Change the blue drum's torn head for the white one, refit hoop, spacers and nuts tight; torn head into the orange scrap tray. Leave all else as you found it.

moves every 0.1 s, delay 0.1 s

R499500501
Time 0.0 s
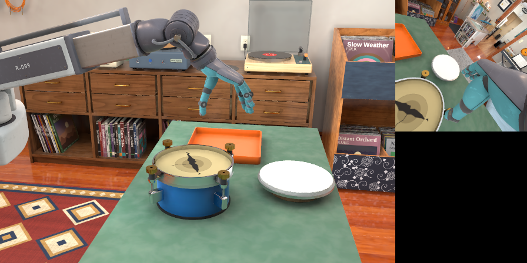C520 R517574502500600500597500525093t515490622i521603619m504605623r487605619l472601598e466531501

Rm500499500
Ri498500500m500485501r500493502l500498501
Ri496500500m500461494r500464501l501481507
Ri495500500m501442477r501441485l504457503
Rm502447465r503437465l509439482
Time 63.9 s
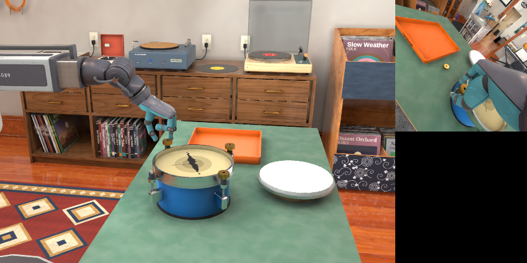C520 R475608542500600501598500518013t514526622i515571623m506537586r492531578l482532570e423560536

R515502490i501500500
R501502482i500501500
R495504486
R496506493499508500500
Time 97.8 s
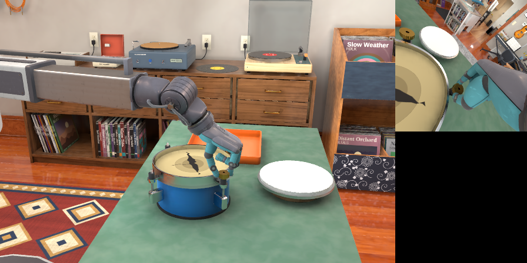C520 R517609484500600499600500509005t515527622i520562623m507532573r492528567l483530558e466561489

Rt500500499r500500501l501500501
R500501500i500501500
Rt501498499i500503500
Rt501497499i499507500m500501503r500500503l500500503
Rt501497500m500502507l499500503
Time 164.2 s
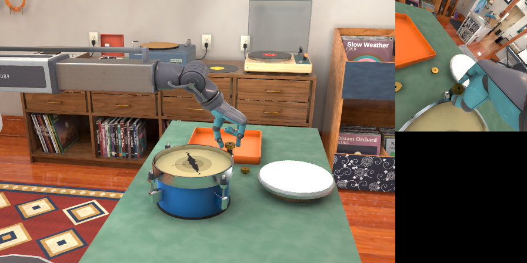C520 R524609530499600501600501510016t516522622i515571623m507534575r492529568l482532560e472561527

R500501499498555500500i500499500m500502504r499501505
R500501499498556500500i500499500m500501503r500501503l500501502
R501501500498556500500r500501502l500500502
R500501500498556500500m499501503l500500504
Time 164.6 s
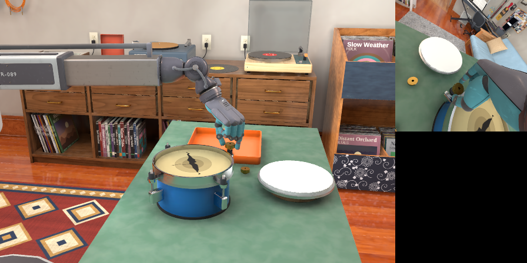C520 R523609530499600502576502435015t515524622i515571623m507535583r491531577l482532567e475560545

R500501500498552501500m499501503
R500501499498533501500l500500502
R501501500498513501500l500500501
hold
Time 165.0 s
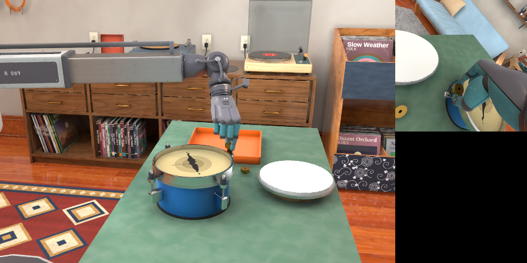C520 R524608530501600501517500402015t515524622i515571623m506536586r491532578l482532570e489560556

R500502500t500502500i500499500
Rt500505500i500495500
hold
Rt500505500i500495500
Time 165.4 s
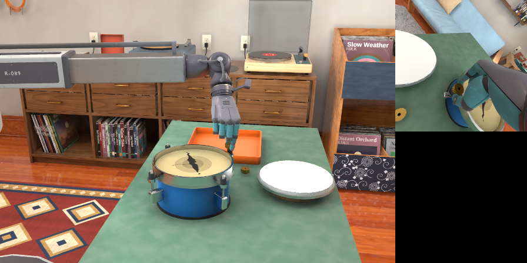C520 R523609530500600500515500401013t515525622i515570623m506536587r491532578l482532570e490561556

Rt500499500i501495500
Ri501495500
Rt500504499i500497500
R500501500t501512497i501492499m501499497r500499497l501500498
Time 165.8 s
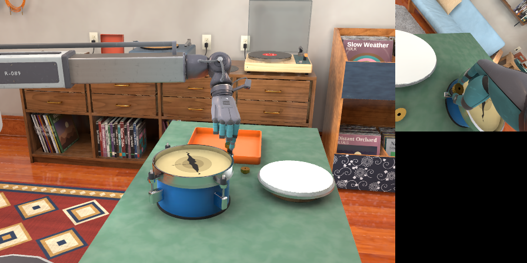C520 R523609530500600500515500401010t515526622i516565623m506536587r491532578l482532570e490561556

Rt502517495i502487497m501498496r500499496l501499496
Rt502517495i502486497m501498496l502499496
R500501500500496500500i502485496m500498496r500499496l502499496
R501501500501477500500t501517495m500498496r500499496l502500496
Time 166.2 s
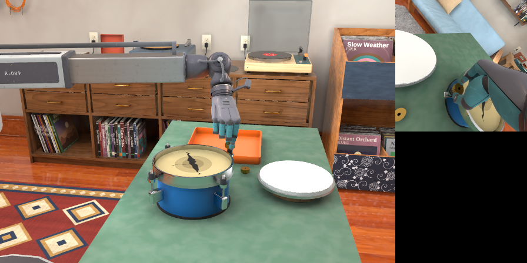C520 R523609530500600500516500401006t515528622i516564622m507535583r492531575l483531566e490561556

R501501500501457500500m500498496r500499496l501499496
R500501500501447499500m500499496r500499496l501499496
R500501500501445499500t502516495m500499496r500499496l500499496
R501501500501445499500m500499496r500499496
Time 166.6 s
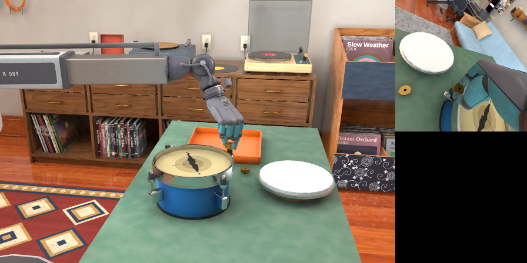C520 R523609530499600500570501429005t515529622i515564622m507533578r492529571l484530561e479561550

R501501501501445499500m500499496r500499496
R500501501501445499500m500499496r500499496l500501499
R501501501501445499500
R501501501501444500500t501516495m500500497r500500496l500501499
